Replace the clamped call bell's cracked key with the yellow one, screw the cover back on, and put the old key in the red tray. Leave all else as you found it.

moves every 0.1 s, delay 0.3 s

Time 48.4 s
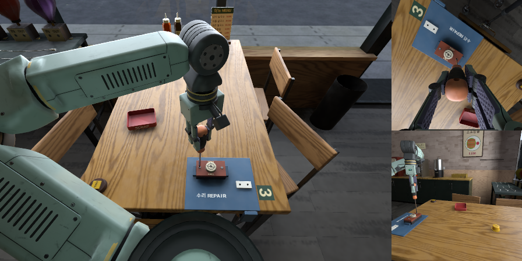C550 R504598327501600500421501439031e424545284 E500550

R499500501500441501500e503495500
R499500501500442501500e502495500
R498500501500442501500e501498501
R498501501499441501500e501497500
R498501500499441501500e501499501
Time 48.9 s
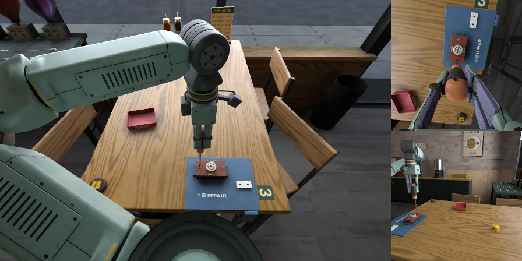C550 R504598327501600500518500402031e424545284 E500550

R498500500499442501500e501501502
R498500500499441501500e501498500
R499500499499442501500e501498500
R499500499499441501500e500502502
R499500499499442500500e501496499
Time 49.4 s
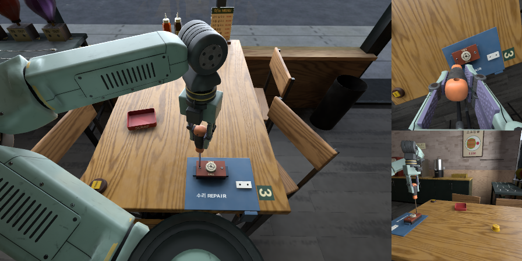C550 R503599328501600500596499472031e424545284 E500550

R499500499499442500500e500496498
R500500498500442500500e500500500
R500501499500441500500e501496498
R500500499499447499500e501493495
R500496499499468500500
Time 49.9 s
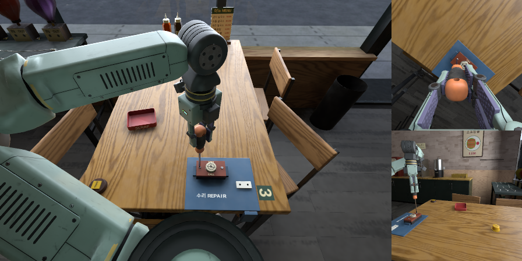C550 R503599327500600500568500573031e424543283 E500550

R501493500500495500500
R503490501500509500500
R505489501500517500500e501507510
R508492500500532500500e501515517
R511496501500546500500e502521523
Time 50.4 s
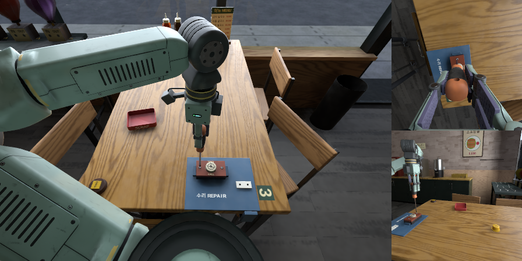C550 R503597327500600500519500598031e425541282 E500550

R511498501500553500500e504525526
R510499501500556500500e505517520
R510499501500558500500e506507514
R509500500500557500500e506498508
R509500500500557500500e505498507
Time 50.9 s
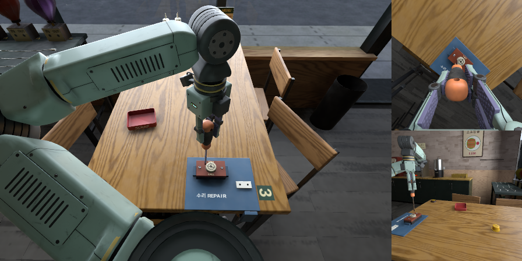C550 R508593327500600500581500558031e426549292 E500550

R509500500500558500500e505501509
R509500500500559500500e505501509
R509500500500558499500e505500507
R509500499500557499500e506500507
R509500499500558500500e506498507
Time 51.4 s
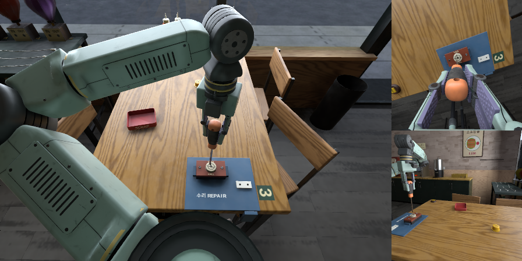C550 R513593327500600500589500455031e429551298 E500550

R509501499501558500500e506503509
R509501498500557500500e505502508
R509502498500558500500e507504510
R510503499500555500500e507499508
R510506499500549500500e507505510
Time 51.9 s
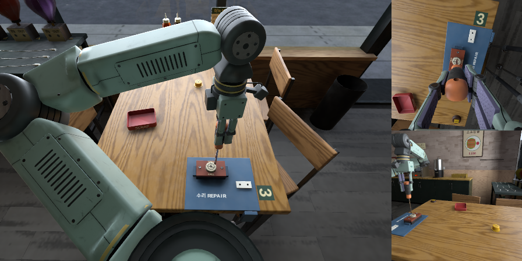C550 R518594327500600500502500400031e432551302 E500550

R509508499500537500500e506505509
R506511500500520500500e503499503
R502511500500507500500e500494497
R500506499e498496496
hold
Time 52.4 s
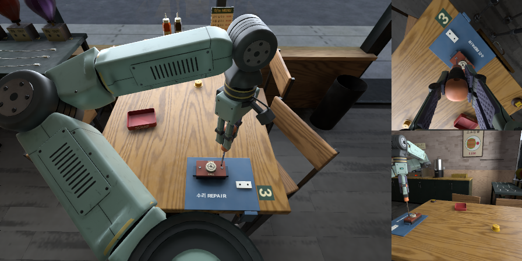C550 R523598326500600500425500434031e436552307 E500550

hold
hold
R500503501500477500500
R500503501500455500500
R500503501500445500500e500483491
R499502501500445500500e500491495
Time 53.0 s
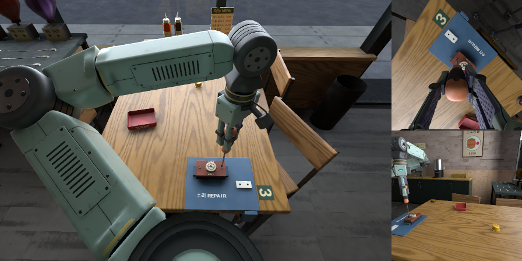C550 R523598326500600500424500435031e436551306 E500550

R499502501499444500500e500500500
R499502501499445500500e500500500
R499502501500446500500e500500500
R498501501500445500500e499502500
R498501500499445500500e500498498
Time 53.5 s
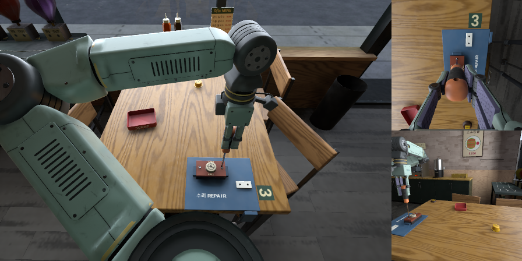C550 R523599327500600500508500400031e436545303 E500550

R498501500499446500500e500500499
R498500499499445501500e501498500
R499500500499446501500e501499501
R499501499499447501500e501501502
R499501499499447500500e501498499
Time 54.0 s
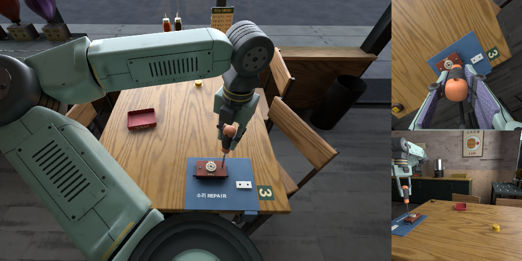C550 R523599327501600501589499454031e435545302 E500550

R499500499499446500500e500500500
R499500499499445500500e500499500
R500500499499445500500e500499500
R500500499499450500500
R500497499499468500500e501489494
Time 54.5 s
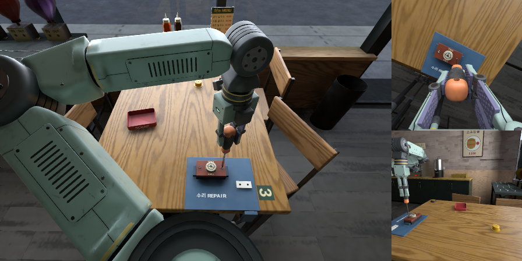C550 R522599327500600501586499550031e435544302 E500550

R500494499500494500500
R500495501500523500500
R500498501500546500500
R501500502500557500500e500524514
R501500501500558500500
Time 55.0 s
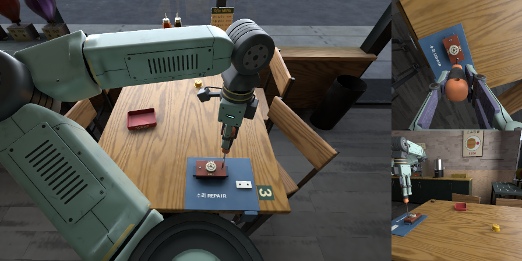C550 R522598327500600500537500593031e436541300 E500550

R501500501500558500500e501518510
R501500501500558500500e501510506
R501500500501558500500e502501502
R501500500501558500500e500499500
R501500500500557500500e500499500
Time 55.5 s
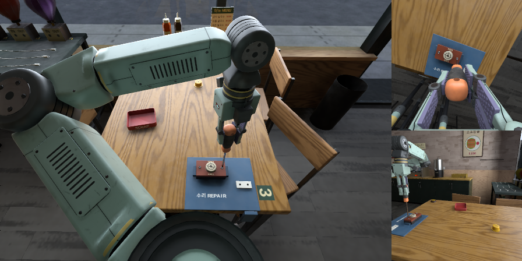C550 R522597327500600500598500520031e436552307 E500550

R501500500500557500500e502499501
R501500499500558500500e502503503
R501500498500559500500e501500501
R501500499500559500500e500497499
R500499499500558500500e500500500
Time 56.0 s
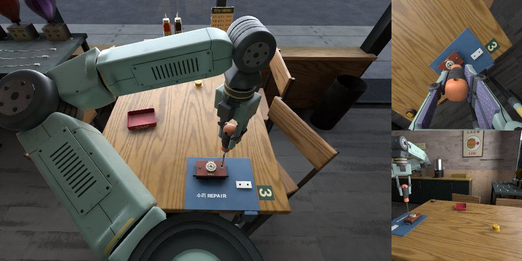C550 R523597327500600500564500423031e436553307 E500550

R500499499500559500500e500500500
R500500499500559500500e500500500
R500500499500559500500e499500499
R499500499500558500500e501503501
R499500499500558500500e499498498
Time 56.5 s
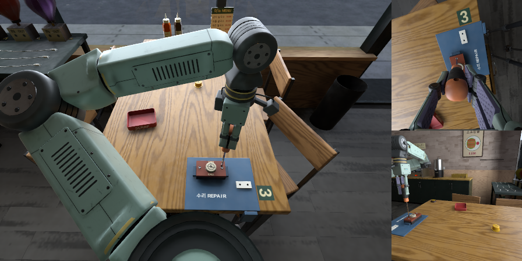C550 R523597327500600500450500413031e436553308 E500550

R499501499500557500500e500499499
R499503499500558500500e499503500
R499505500500550500500e498496496
R500504500500511500500e498481490
R501501500500466500500e500479490
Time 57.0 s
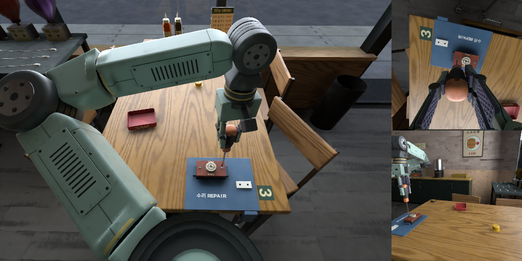C550 R523598326500600500400500493031e436553307 E500550

R501500500501446500500
R501500501501442500500e501489495
R500500501501441500500e501492496
R500500502500442501500e502494499
R500500502500442501500e502494499
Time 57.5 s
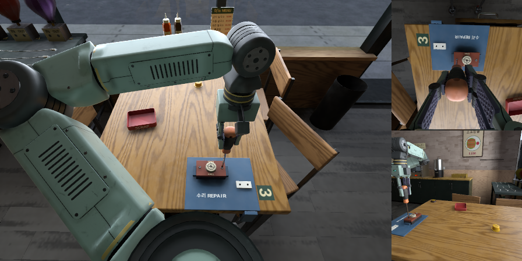C550 R523599326501600500403500477031e436545303 E500550

R500501501500442501500e501501502
R499501501501441501500e500503502
R499500501500442501500e501498500
R499500501500443501500e501501502
R499500501500441501500e500503503
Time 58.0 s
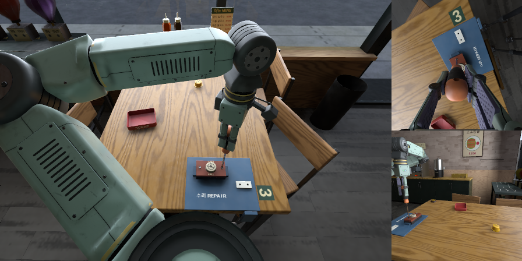C550 R523599327501600500476500403031e436544303 E500550

R498501501500441501500e500497499
R498501501499441500500e500498498
R498500500499440500500e500500499
R499500499499443501500e501496499
R499500499499442501500e500499500
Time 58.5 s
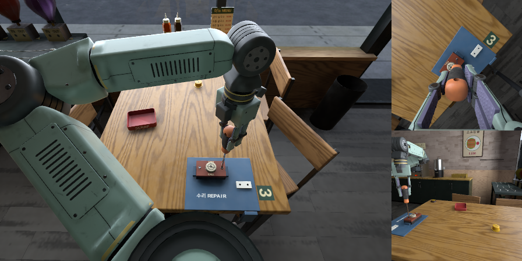C550 R523599327501600500566500425031e436545303 E500550

R499500499499443500500e500500500
R499500499499443500500e500499500
R499500499499441500500e499503501
R499500499500442500500e500496497
R500500499500447500500e500497498
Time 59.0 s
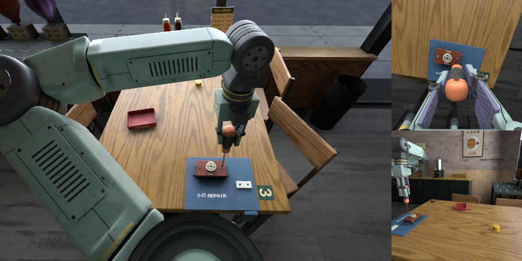C550 R522599327500600501597500525031e435544302 E500550

R500500499499467500500e500503502
R500500500500488500500
R500500500
R500500499500500500500
R500499500
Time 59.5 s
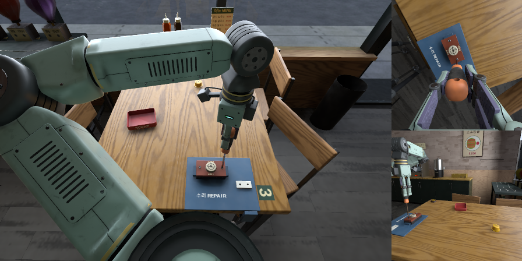C550 R522599327500600500535500594031e435544302 E500550

R500497500
R500495500500504500500
R500496500500524500500
R501498501500546500500e500526515
R501500502500556500500
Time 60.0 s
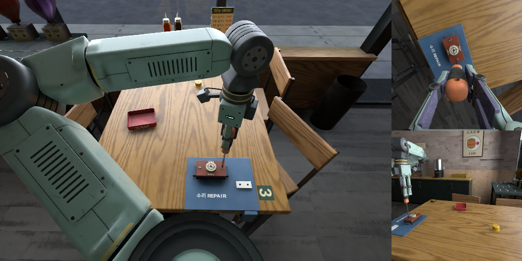C550 R522598327500600500534500594031e435544301 E500550

R501500502500558500500e502515509
R501500501500558500500e502501502
R501500500501558500500e501501501
R501500500501558500500e501499500
R501500500500559500500e501500501
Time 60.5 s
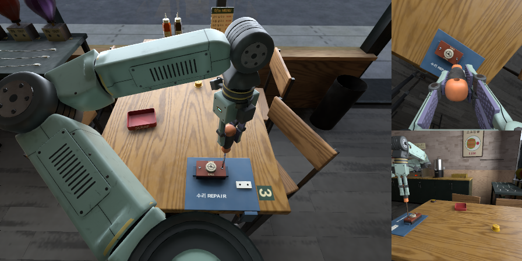C550 R522598327500600500591500542031e436553307 E500550

R501499500500558500500e501499501
R501500500500558500500e501498500
R501500499500558500500e501503502
R501500499500558500500e501501501
R501500499500558500500e500498500
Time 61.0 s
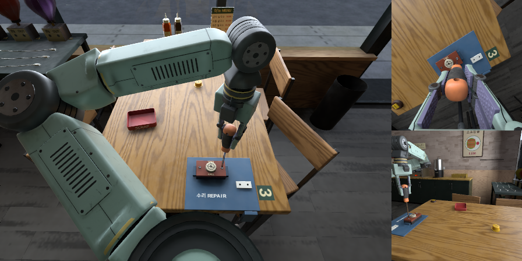C550 R523597327500600500571500430031e436553307 E500550

R500500499500557500500e500500500
R500499499500559500500e500500500
R500499499500558500500e500500500
R500500498500558500500e500500500
R499500498500559500500e499500499
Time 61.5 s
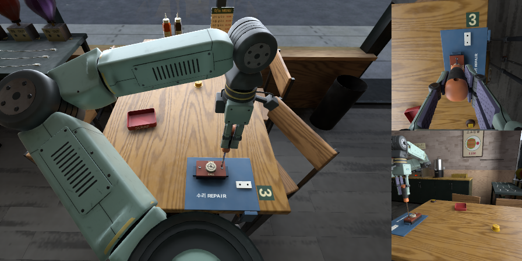C550 R523598327500600500481500402031e436553308 E500550

R499500499500559500500e498501499
R499500500500559500500e499499499
R499503500500559500500e499496497
R499506500500549500500e499501499
R500505500500509500500e498495496
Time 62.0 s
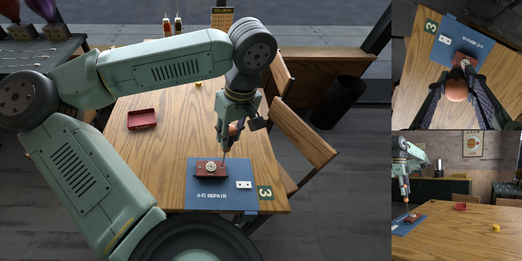C550 R523597326500600500404500471031e436553307 E500550

R501502500500466500500e500485493
R501500500501445500500e500480490
R501500501501442501500
R500500501500440500500e501486493
R500500501501439501500e501498500
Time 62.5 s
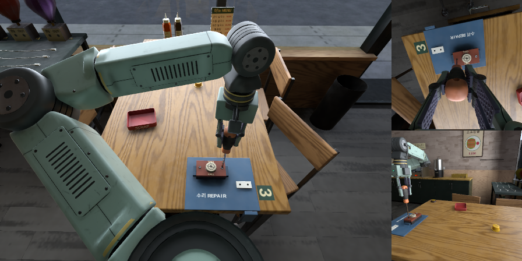C550 R523599326500600499400500509031e436550306 E500550

R500500501500440501500e502496500
R499500502500442501500e501497500
R499499501500442501500e501499501
R499499501500441501500e502497500
R499500501500440501500e502499501
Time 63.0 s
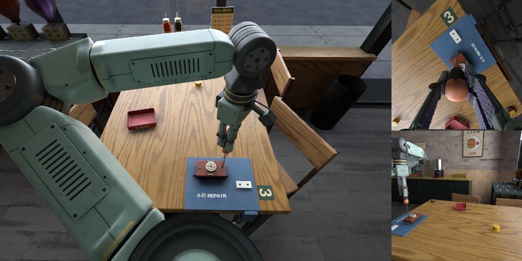C550 R523599326501600500457500410031e436545303 E500550

R498500501500441501500e501502502
R498500501499441501500e502496500
R498500501499441501500e501497500
R498500500499440501500e501499500
R498500499499440501500e501499500
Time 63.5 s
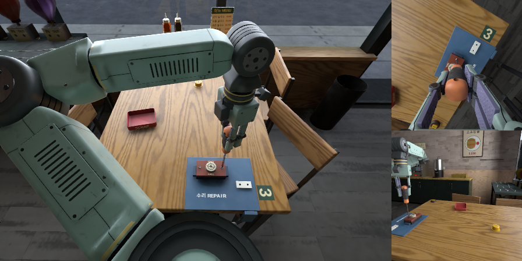C550 R523599327501600501552500414031e435545303 E500550

R499500499499440501500e501500501
R499500499499442501500e502496500
R499500499499441501500e501495499
R499500498499440500500e500501500
R499500498499441500500e501495497
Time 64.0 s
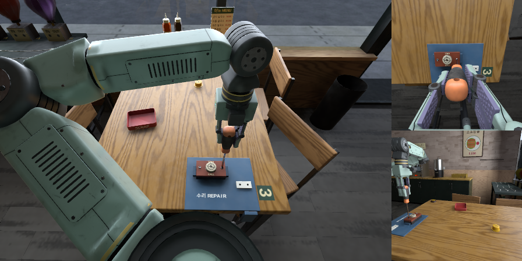C550 R522599327501600501600499508031e435545302 E500550

R500499499499444500500e501489495
R500496499499466500500
R500494500499491500500
R500495501500522500500
R501498501500546500500e499526515
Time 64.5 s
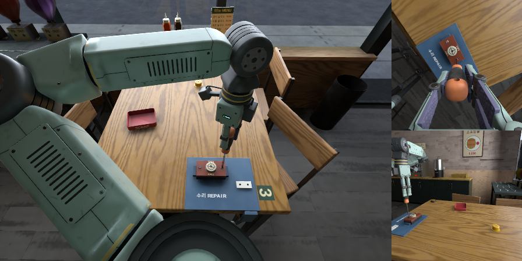C550 R522599327500600500540500592031e435542300 E500550

R501500501500556500500
R501500501500558500500
R501500501500559500500e502515509
R501500501500558500500e501501502
R501500500501559500500e502501502
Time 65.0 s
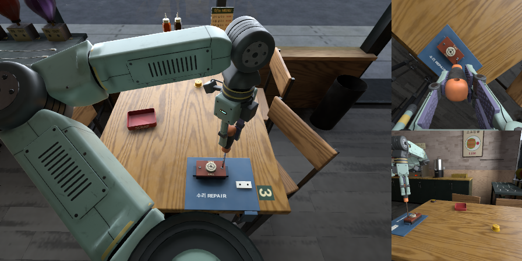C550 R522597327500600500576500565031e435549305 E500550

R501500500501558500500e500499500
R501500500500557500500e500497499
R501499500500558500500e501500501
R501500499500559500500e501500501
R501500499500558500500e501505503
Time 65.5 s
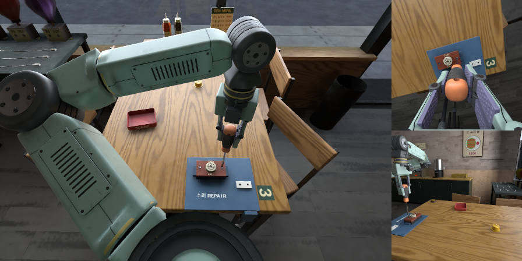C550 R523597327500600500588500453031e436553307 E500550

R501500499500558500500e500501501
R501500499500559500500e500495498
R500500499500559500500e500500500
R500500499500558500500e499502500
R500500499500559500500e499499499
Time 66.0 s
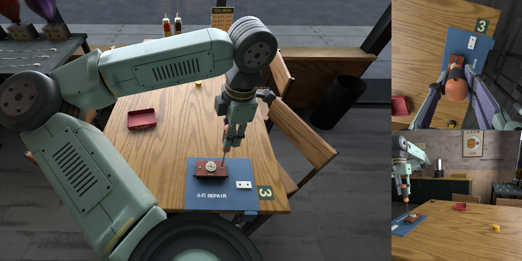C550 R523597327500600500509500400031e436554308 E500550

R499499499500558500500e499500499
R499499499500558500500e499498498
R499501499500558500500e499501499
R499504499500558500500e499503500
R499505500500554500500e498498497
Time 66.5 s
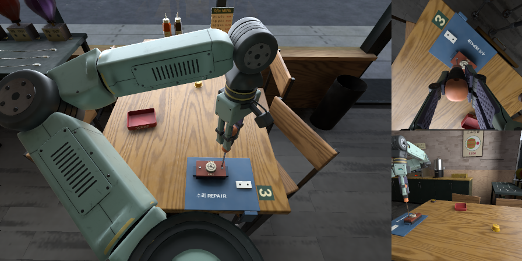C550 R523597326500600500415500447031e436553308 E500550

R499504500500535500500e499494496
R500501500500512500500e500495498
R500500500501502500500
hold
R500500500501496500500
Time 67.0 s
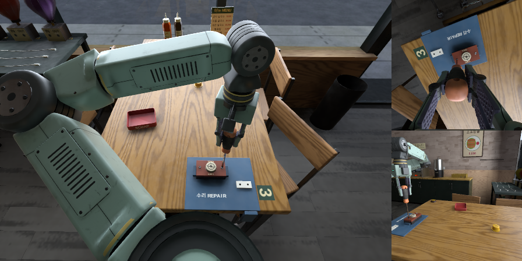C550 R523599326500600499407500537031e435552306 E500550

R500501501500476500500
R501501501500454500500
R501501501501444500500e502477489
R501501501501443501500e502486494
R501500501501442501500e501497500
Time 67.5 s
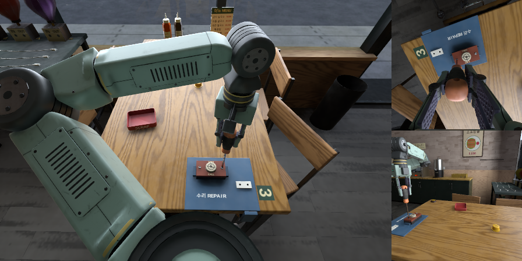C550 R523599326500600499403501525031e435550305 E500550

R500500501501442501500e501503503
R499501502500443500500e501497499
R499501502500442500500e501498499
R499500501500441501500e501500501
R499500501500443502500e502498501
